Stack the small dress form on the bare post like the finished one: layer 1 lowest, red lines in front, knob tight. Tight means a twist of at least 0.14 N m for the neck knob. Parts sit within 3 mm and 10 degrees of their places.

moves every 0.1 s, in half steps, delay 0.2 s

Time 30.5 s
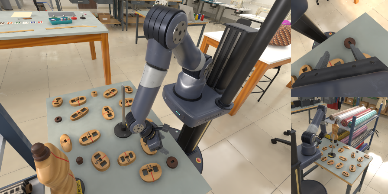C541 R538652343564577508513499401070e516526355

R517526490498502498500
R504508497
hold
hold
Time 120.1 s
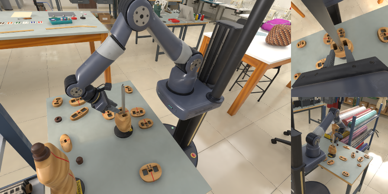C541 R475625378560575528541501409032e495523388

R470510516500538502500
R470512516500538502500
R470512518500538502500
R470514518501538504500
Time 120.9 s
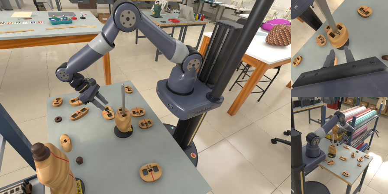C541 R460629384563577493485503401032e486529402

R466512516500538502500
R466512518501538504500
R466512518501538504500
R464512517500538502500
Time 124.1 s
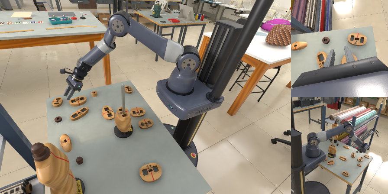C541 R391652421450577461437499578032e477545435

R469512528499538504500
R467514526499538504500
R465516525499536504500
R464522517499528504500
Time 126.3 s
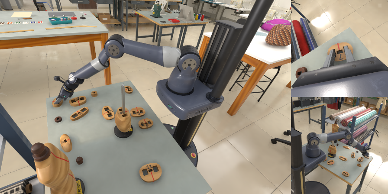C541 R369669429434574487481500598032e471570430

R500496500500500500467
hold
R502498500
hold
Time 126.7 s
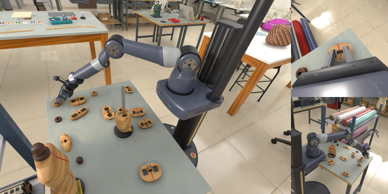C541 R369669429434574487481500598027e471570430

hold
R502498500
R502494500
R502472500
R504450499500496500500
R515438492502484498500
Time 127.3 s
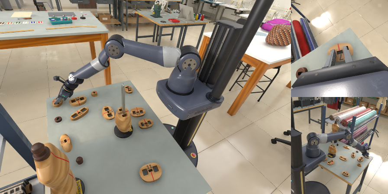C541 R369669429434574487481500598026e471570430

R528438482505474493500
R535446475505466493500
R539458473503462494500
R539464473501462494500
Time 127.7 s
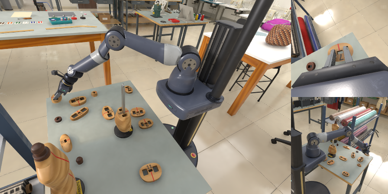C541 R372657427437576482471499596026e473558431

R539462473499462496500
R541464473500462498500
R543464474500462498500
R543464474500462500500
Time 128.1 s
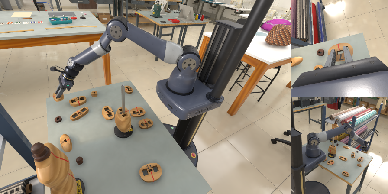C541 R380648421447578467445498584026e475549432

R545464474498462500500
R547464474498462498500
R547464476500462498500
R548466478500462498500
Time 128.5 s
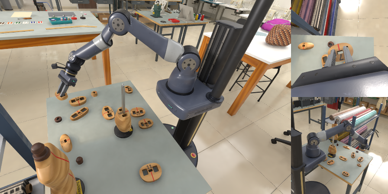C541 R389641415459579454424499565026e478542433

R550466479500462498500
R550464479498462500500
R550466478498462500500
R550466478500462498500
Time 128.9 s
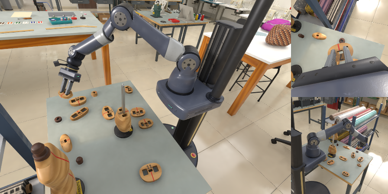C541 R400634411475579444409500540026e480536433

R550466479500462498500
R550464479500462498500
R548464480498462500500
R550466479498462500500
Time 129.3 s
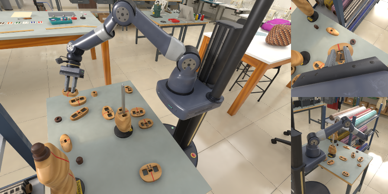C541 R410627406492579439401500513026e483531432

R550466481500462498500
R550466479500462498500
R548464480500462500500
R550466481500464500500
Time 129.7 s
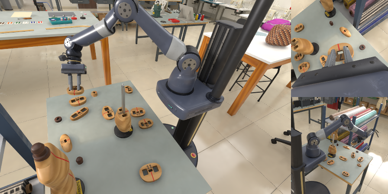C541 R421619402510579439401501484026e485527430

R550466483498462498500
R550466481498462498500
R548466484500462500500
R550464483500462500500
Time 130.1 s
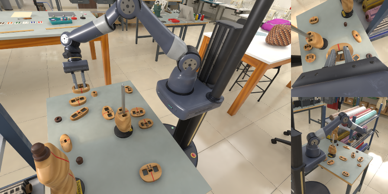C541 R431612398527578444410501457026e487523426

R550464483500462498500
R548464484500462498500
R547466486498462500500
R547464486498462500500
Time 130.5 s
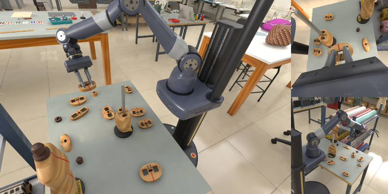C541 R442605394542578454425501433026e491518421

R547464488500464498500
R545464488500462498500
R543464488500462498500
R543464488500462498500
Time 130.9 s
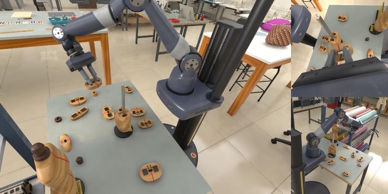C541 R451597391554578467447501415026e495513416

R543464488499462496500
R543466488499464496500
R543470488500464498500
R543472488500462498500
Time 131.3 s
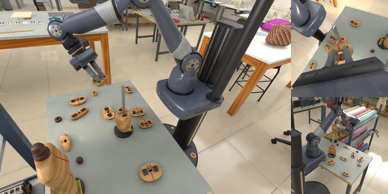C541 R461590388562577484474502404026e499509410

R543474488500462498500
R545478490500462498500
R547480490500462498500
R547484490500462498500
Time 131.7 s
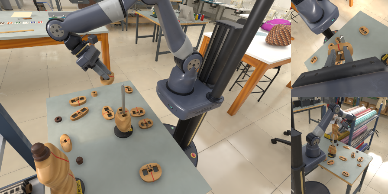C541 R470584385565576502502502400026e505505405

R545488492500462498500
R544496494500464498500
R542504495500466500500
R528518498500478500500
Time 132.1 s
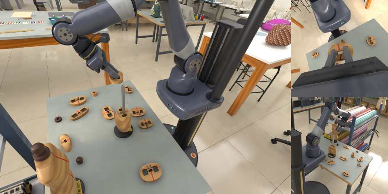C541 R479580383563575521530502405026e513501400

R514530500500490500500
R504524501
hold
hold
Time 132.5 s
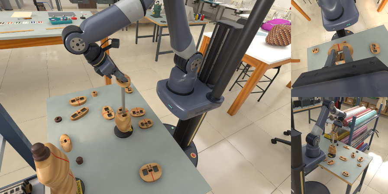C541 R485584382558575532546502411026e516500397

hold
hold
hold
R500500502
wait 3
R500502502
R501506504
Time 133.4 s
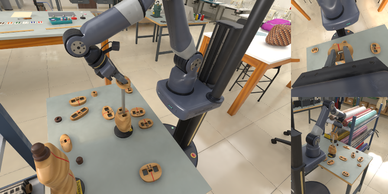C541 R485585382558575532546502411026e516500397

R502508504
R502510504
R500510502
R500510502
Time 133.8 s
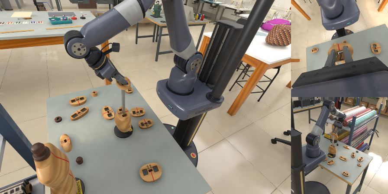C541 R485587382558575532546502411026e515500397

R500510502
R502510502
R502510502
R500510502
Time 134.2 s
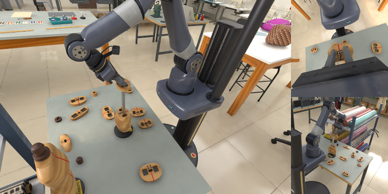C541 R485590382558575532546502411026e515501397

hold
hold
hold
R502526502
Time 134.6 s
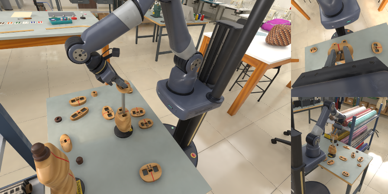C541 R485591382559575532546501411026e514502396

R502556502
R500582502
R500598502
R500606502500500502500
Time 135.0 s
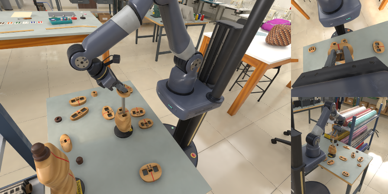C541 R485600382559574532546502411026e511504395

R500604502
R500594502
R500576502
R500548502
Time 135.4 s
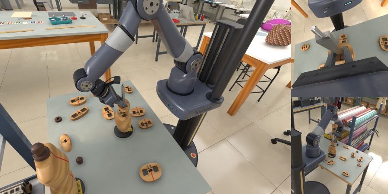C541 R485622382559574532547502411026e501514390

R502522502
R502508502
hold
R500500502
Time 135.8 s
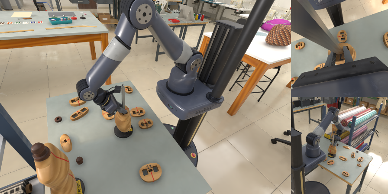C541 R485632382558575532547502412026e497521387

hold
R500500502500500502510
R500500502500500502506
hold
hold
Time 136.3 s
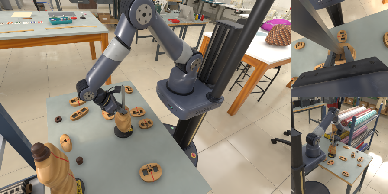C541 R485632382558575532547502412034e496521387

hold
hold
R498494500
R489482493
R477468491
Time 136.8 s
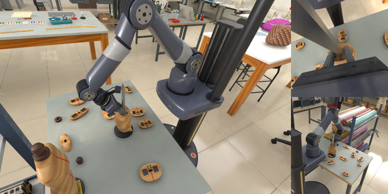C541 R485632382558575532547502412032e496521387

R457454493
R444448507
R452476547500498498500
R469512585
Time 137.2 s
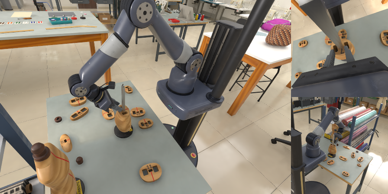C541 R478624381558575532547502412032e497520388

R481532605500498498500
R489536606
R497538605502498500500
R501540605502496500500
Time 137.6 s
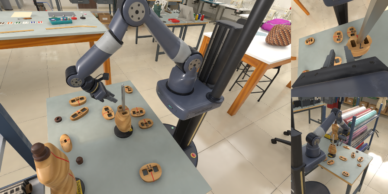C541 R471627398559574533548501412032e492522396

R503542602
R505542602500496500500
R507542602
R507542602
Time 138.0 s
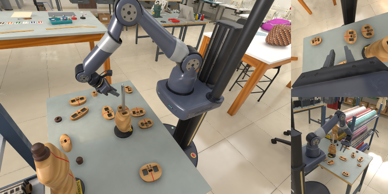C541 R471636421559573534549501413032e487525408

R507542600500496500500
R509544600
R511544601500496502500
R513544601
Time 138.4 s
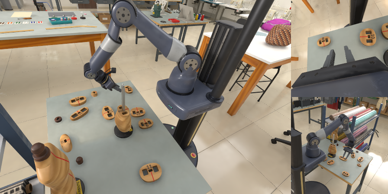C541 R472645443559573535551500414032e483530420

R514544597500496502500
R516544591500496502500
R521542568
R523538539
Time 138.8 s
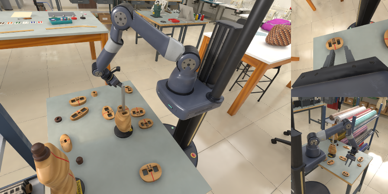C541 R475655465557574536553501415032e480537435

R516522516
R507506505
hold
hold
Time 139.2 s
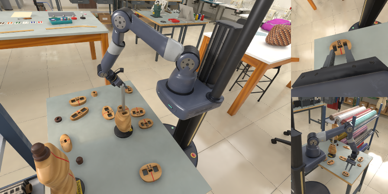C541 R478662473557574537553501415032e480542443

hold
hold
R502498498
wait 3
R513516506
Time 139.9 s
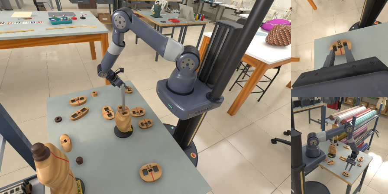C541 R478662473557574537553501415032e480542442

R526532513
R530536516
R526530515
R515518508
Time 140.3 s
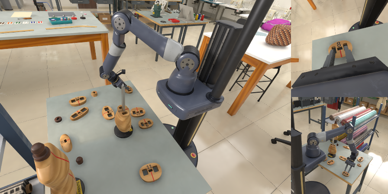C541 R482666475557574537553501415032e479544444

hold
hold
hold
R502498500500500502467
hold
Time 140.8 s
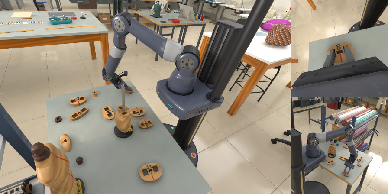C541 R484670477557574537553501415032e479547446

hold
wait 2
R500498500
R500484500
R502462500
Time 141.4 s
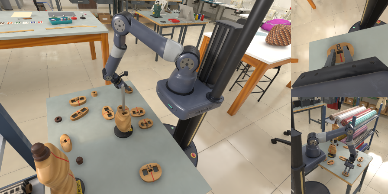C541 R484669477556574537553502415026e479547446

R503446494500508500500
R504438483500522502500
R503442475501532504500
R502456469501536504500
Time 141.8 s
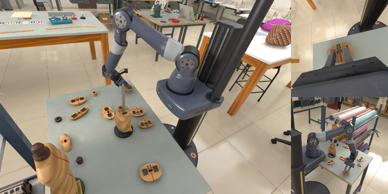C541 R484663476557574536551502414026e481541446

R502468467501538504500
R500470468501538504500
R500470468501538504500
R500472468501538506500
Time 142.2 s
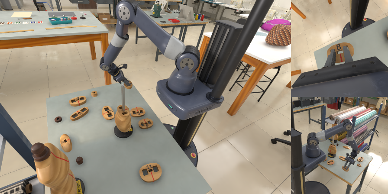C541 R485653470561576521528504404026e485533446

R502472467501538506500
R500470468501538506500
R498470468501538504500
R498470468501536504500
